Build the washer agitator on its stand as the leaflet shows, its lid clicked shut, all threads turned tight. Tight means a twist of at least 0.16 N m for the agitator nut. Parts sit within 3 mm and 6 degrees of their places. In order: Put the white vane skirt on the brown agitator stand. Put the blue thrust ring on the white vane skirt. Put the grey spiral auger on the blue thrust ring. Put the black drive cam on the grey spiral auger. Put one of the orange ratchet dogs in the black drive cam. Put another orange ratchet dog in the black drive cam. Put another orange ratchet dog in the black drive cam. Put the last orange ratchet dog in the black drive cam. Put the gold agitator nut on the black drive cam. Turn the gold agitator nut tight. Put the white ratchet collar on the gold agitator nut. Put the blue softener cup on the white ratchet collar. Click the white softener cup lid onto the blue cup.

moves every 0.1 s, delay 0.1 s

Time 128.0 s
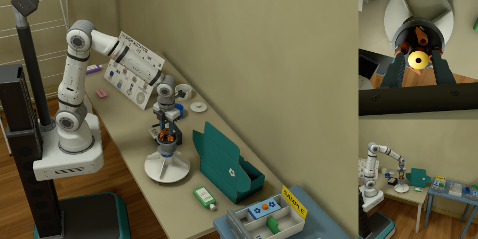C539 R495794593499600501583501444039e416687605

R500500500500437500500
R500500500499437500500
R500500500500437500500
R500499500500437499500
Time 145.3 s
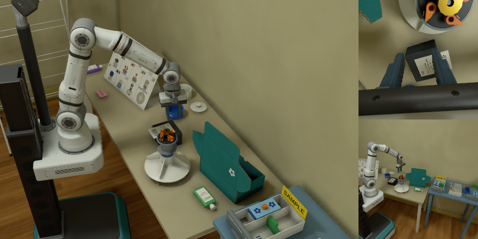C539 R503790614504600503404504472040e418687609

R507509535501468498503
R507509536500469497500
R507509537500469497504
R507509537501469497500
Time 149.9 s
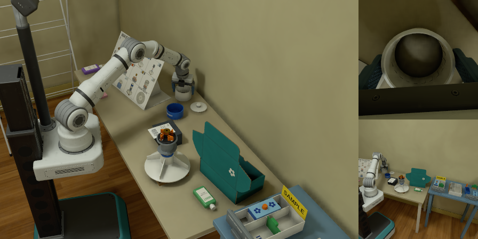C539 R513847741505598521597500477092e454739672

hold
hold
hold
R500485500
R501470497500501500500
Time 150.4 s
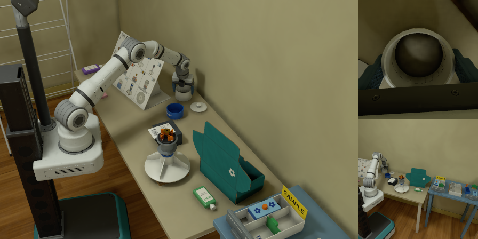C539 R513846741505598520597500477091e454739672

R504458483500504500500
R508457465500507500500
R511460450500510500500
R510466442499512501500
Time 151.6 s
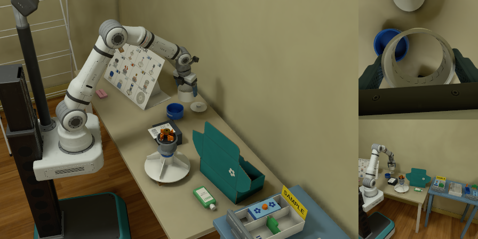C539 R517803679513598516575501434091e437698632

R490470439499516500500
R489471438499517500500
R490474436499518500500
R490477435499520501500
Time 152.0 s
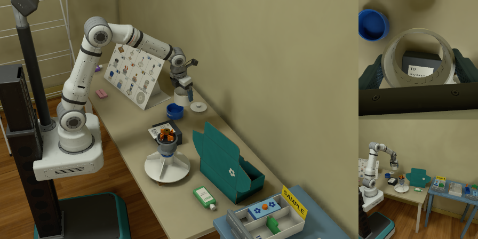C539 R513792654517598513558501419091e424690620

R489479435499521501500
R489481435500522500500
R488484433500523500500
R486486433499524500500
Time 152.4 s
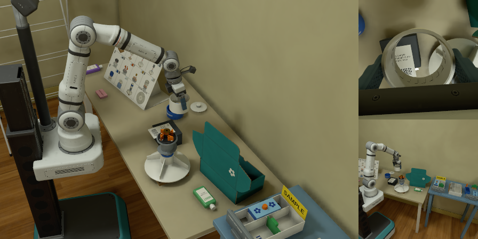C539 R509785631519598508535501406091e415687613

R483487434499525500500
R481488436499525500500
R480492442499523500500
R481496452499519500500
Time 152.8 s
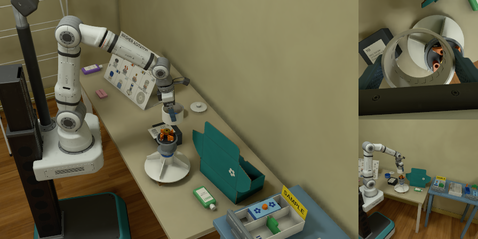C539 R502780604521598501501501400091e404684608

R486506469499513500500
R493514483500507500500
R498513494
hold
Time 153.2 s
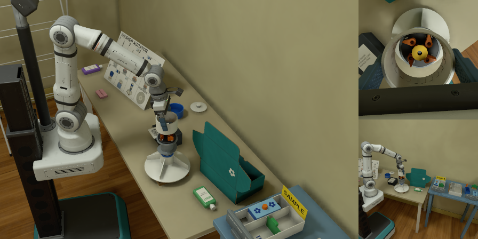C539 R496783593521598498485501401091e400684607

R500500500
hold
hold
hold
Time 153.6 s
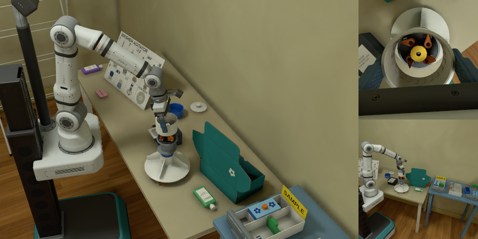C539 R496783593521598498485501401091e401684607

hold
R501500501
hold
hold
hold
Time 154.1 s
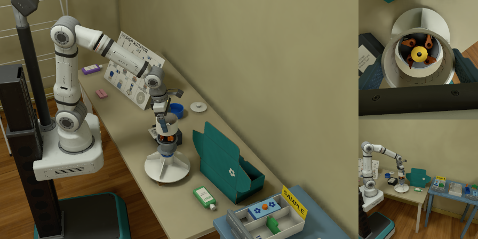C539 R497783593521598498485501401091e401684607

R499508500
R499515500
R499513499
hold
hold
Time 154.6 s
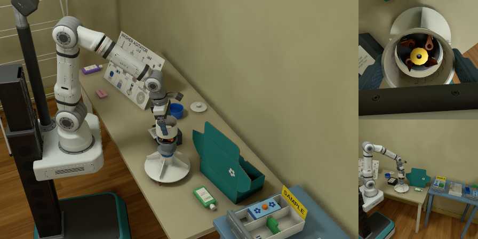C539 R496788593521598498485501401091e403684607

hold
R500500501
R500502501
R500504500
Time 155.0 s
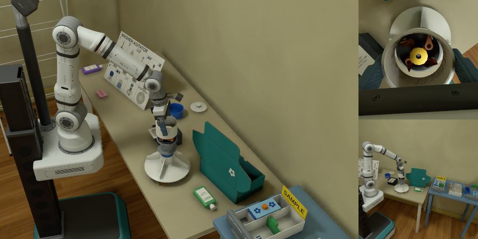C539 R496788593521598498485501401091e403684607

R500506499
R500506500
R500506500
R500506500
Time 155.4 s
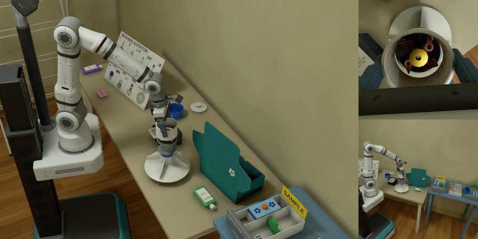C539 R496791593521598498485501401091e404684606

R500506500
R500506500
R500506500
R500505500
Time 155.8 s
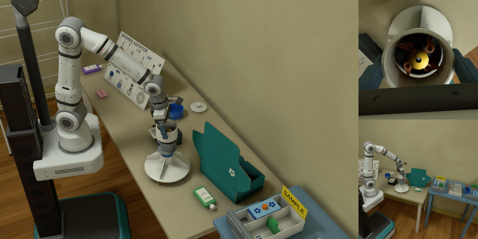C539 R496793593521598498485501401091e406685606

R500505500
R500505500
R500506500
R500505500
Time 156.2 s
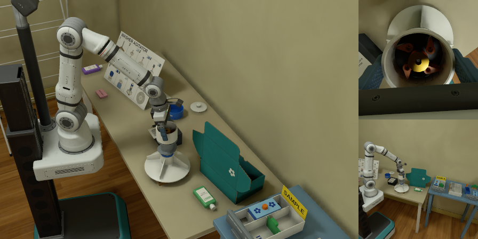C539 R496795593521598498485501401091e407685606

hold
R500501500500500500500
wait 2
R500501500500501500519
hold
R500501500500500500500
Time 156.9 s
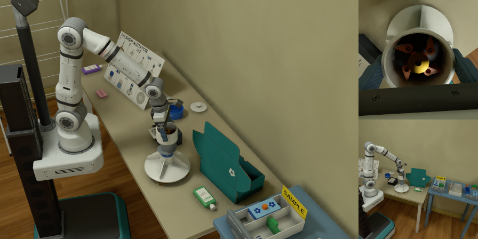C539 R496796593521598497485500401091e408685606

hold
hold
hold
hold
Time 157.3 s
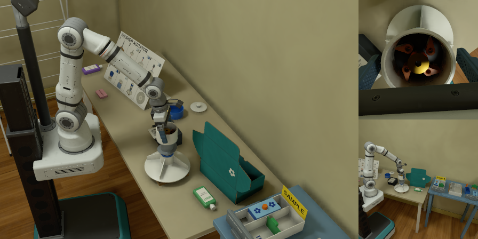C539 R496796593521598497485500401110e408685606

hold
R497487501
R494473502
R492458507500498499500
R495455515500496499500
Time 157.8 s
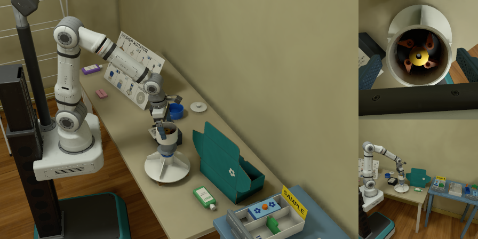C539 R495787594521598497486500401110e401684607

R505473534500491498500
R514497551500486497500
R518513562500483496500
R515516564501483495500
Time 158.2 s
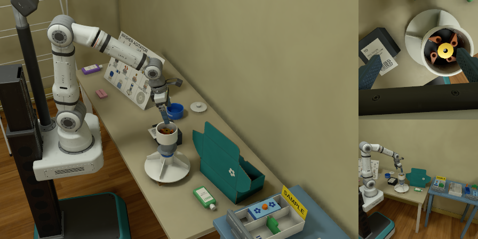C539 R498781609525597500500500400110e397684608

R510519565501483495500
R506523564501484496500
R502528562501484496500
R499531560502485496500
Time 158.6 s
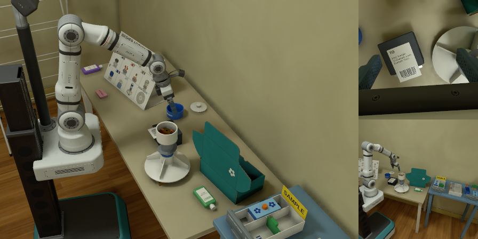C539 R502789635530595506522500402110e405684611

R496535558502486496500
R494539555502487497500
R491542553502487497500
R489542552502488497500
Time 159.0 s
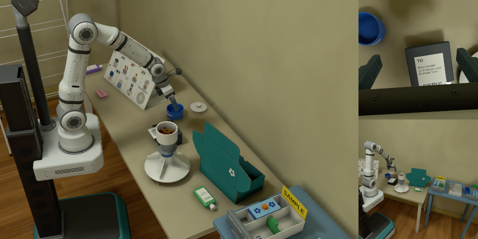C539 R500805660532593515542500409110e417688621

R486542551502488497500
R484541548502488498500
R485536542502489498500
R486530535502491498500
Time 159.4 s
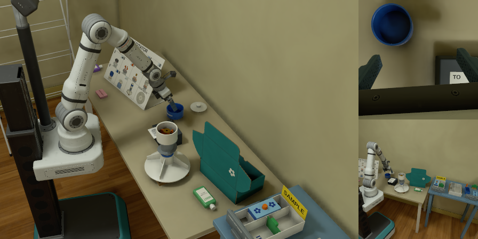C539 R495820677533592521555500417110e425692630

R488523527502494498500
R491516519501496499500
R495508510
hold
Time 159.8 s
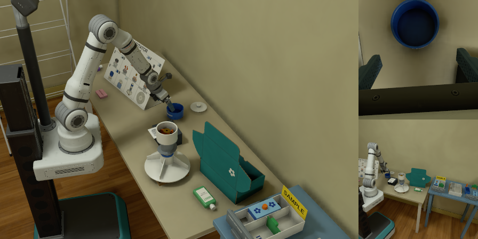C539 R491828687533591525562500421110e430697639

R499500501
hold
hold
R507505505
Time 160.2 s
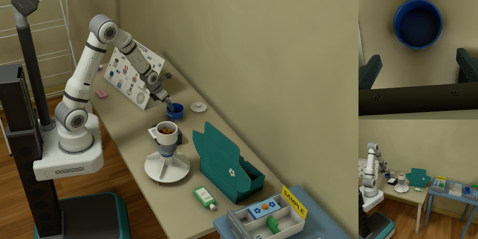C539 R490829688533591525562500421110e430697640

R516511512
R524517518
R527520520
R521522516
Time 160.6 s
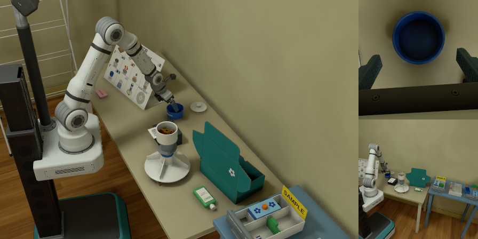C539 R497834693532591525562500421110e435701644

R514523510
R508521506
R505519504
R503515503
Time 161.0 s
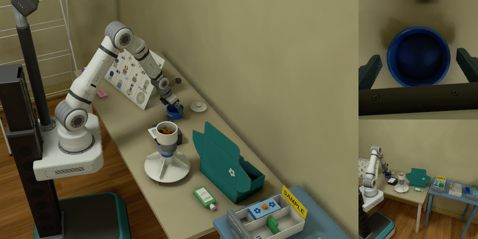C539 R503844697532591525562500421110e445710651

R502511502
hold
R500502500
hold
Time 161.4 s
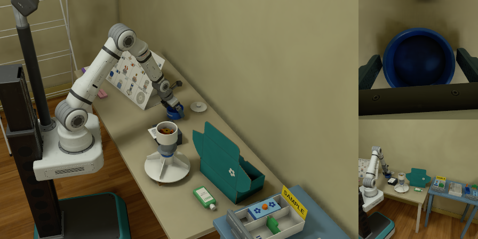C539 R504847698532591525562500421110e446713652

R500500500500500500471
hold
hold
hold
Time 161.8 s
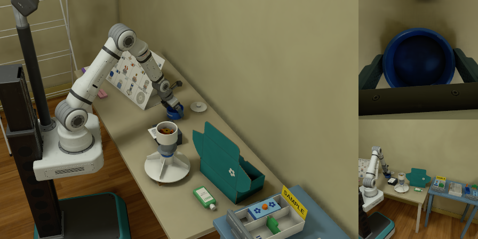C539 R504847698532591525562500421091e446713652

hold
hold
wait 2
R499486499
R499470496
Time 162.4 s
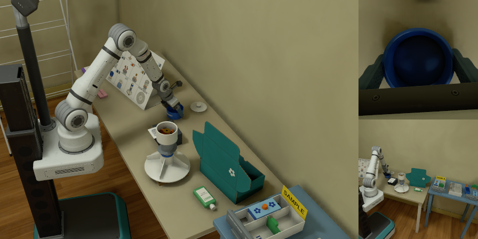C539 R503847698532591525562500421091e446713652

R501455486501502500500
R505449476501505500500
R510448465500507500500
R512449458499509500500
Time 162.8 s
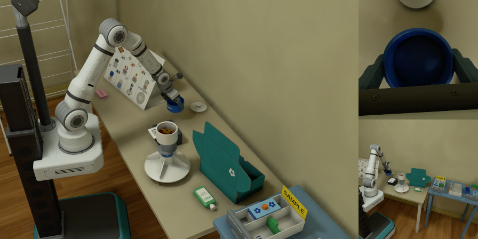C539 R505828691534591525558501419091e439703644

R513452454500509500500
R512452453500510500500
R510452453500510500500
R507451453499510500500
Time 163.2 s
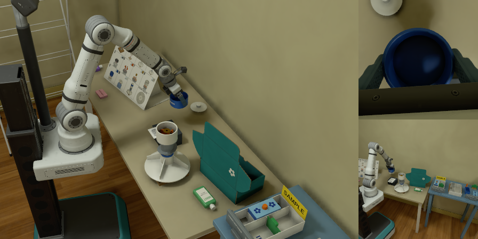C539 R510809673536591520547501412091e428693629

R506451453499510500500
R504452453499510500500
R502456450500511500500
R501460446500512500500
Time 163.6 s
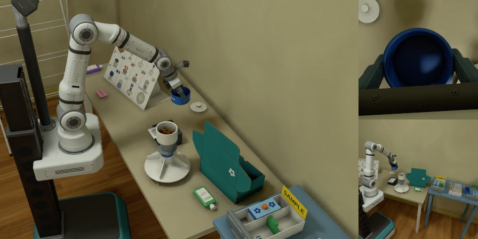C539 R512789654539591515535501406091e415687618

R498466441499513500500
R495473438499514500500
R490482436499515500500
R487489434500515500500
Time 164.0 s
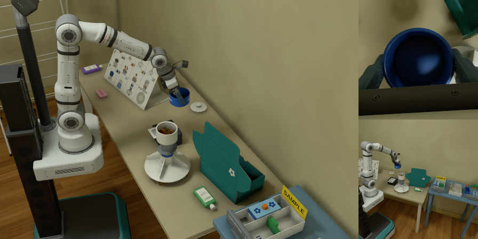C539 R509775626541591507514501401091e400684610

R483496434499516500500
R480499436499516500500
R478502444499515500500
R479504454499513500500
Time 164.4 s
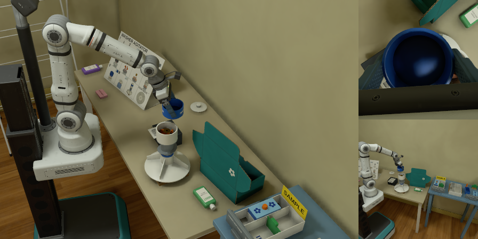C539 R503774604542591499496501400091e393683608

R486511470499509500500
R493517484
R498514494
hold
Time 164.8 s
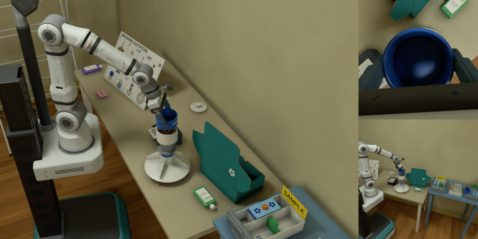C539 R497779593541591494486500401091e389683609

R499500500500501500500
hold
hold
hold
R500502500
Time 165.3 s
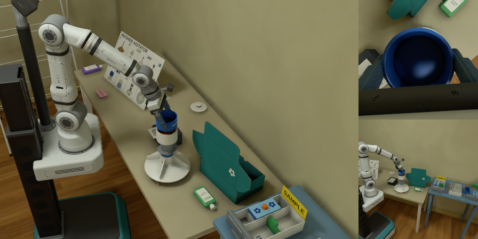C539 R497779593541591494485500401091e390683609

R501504500
R501506500
R501506500500500501500
R501506500
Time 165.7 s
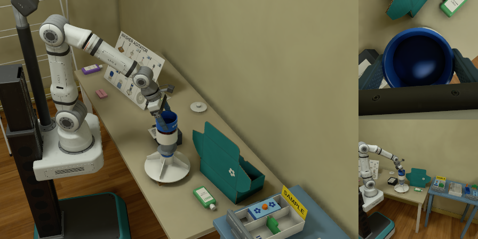C539 R497781593541591494485500401091e391683608

R501505500
R500505500
R499505500
R500506500
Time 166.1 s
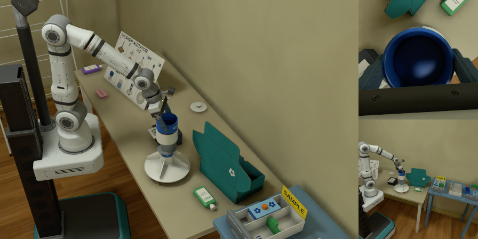C539 R498783593540591494485500401091e393683608

hold
R500501500
hold
hold
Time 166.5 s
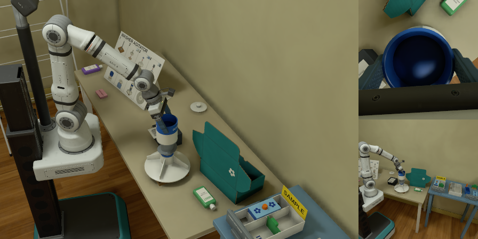C539 R498785593541591494485500401091e393683608

R500501500500500500519
hold
hold
hold
hold
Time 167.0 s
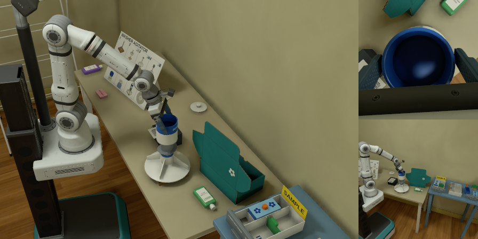C539 R498785593541591494485500401108e394683608

hold
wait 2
R494487501
R489474502
R487459508500498500500
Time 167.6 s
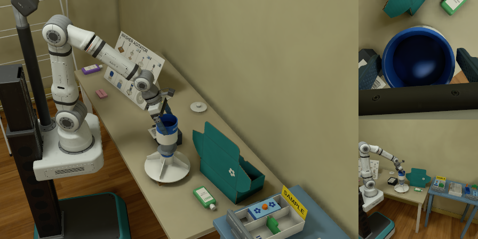C539 R496782593541591494485500401110e389683609

R492455515500496500500
R512468530500492499500
R531489544500488499496
R541508553500486499500
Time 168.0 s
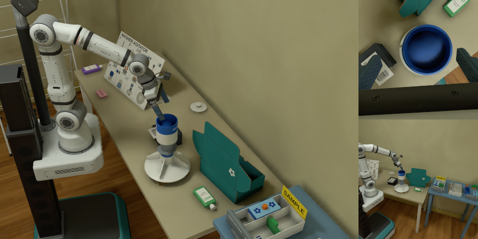C539 R495767599542591496490500400110e382684609

R538518554500486499488
R530527553501487498500
R527536551501488498492
R524541551501489499500
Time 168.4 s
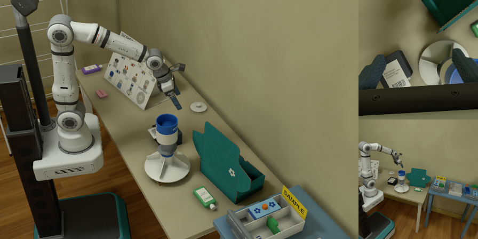C539 R510773620543590503509500400098e398684609

R521542552501489499493
R518542552501489499500
R515542553501489498493
R513541554501490498500
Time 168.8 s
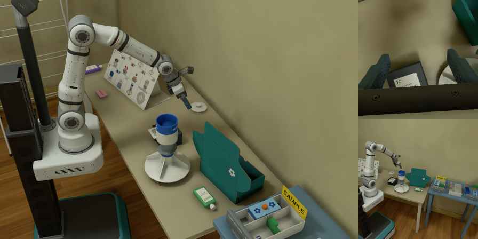C539 R519792644543590511526500403079e420688617

R511540555501490499492
R508540555501490499500
R506540556501490499493
R503539557501490499500
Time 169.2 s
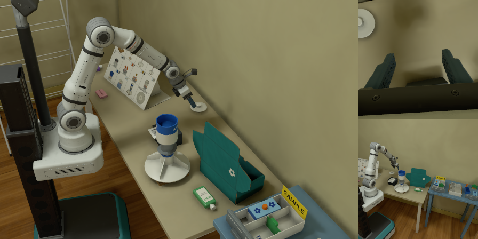C539 R523806663542589517537500407068e431694625

R501539557501490499494
R499538556501490499500
R497536554501491499495
R495532548501492499500
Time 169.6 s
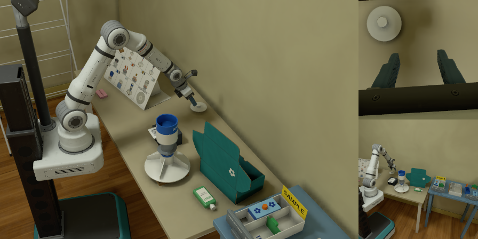C539 R524822686541588523550500413055e442703638

R494526540501493499500
R495519529501495499500
R497513520501497499500
R498507510
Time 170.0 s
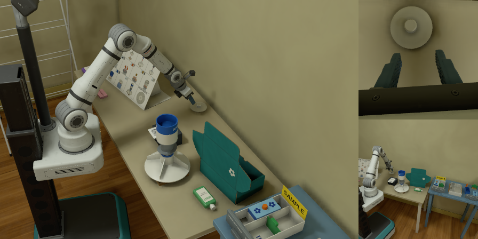C539 R522833702539588528558500418050e447711649

R499502504500499500500
hold
hold
R508505505
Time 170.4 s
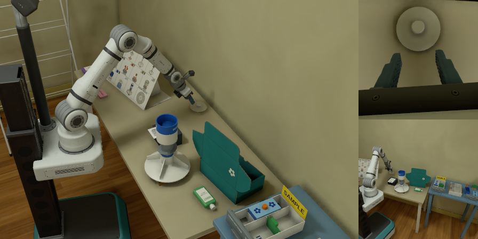C539 R522834705539588529559500419050e448713650

R517511511
R526518518
R528521520
R523523517
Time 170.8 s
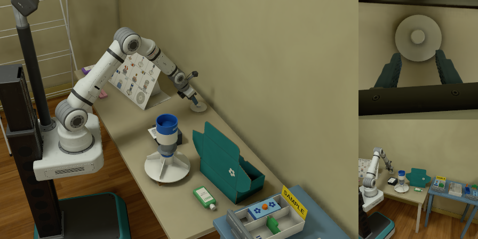C539 R529839710539588529559500419050e455722655

R515523511
R508518506
R504513503
R502507501
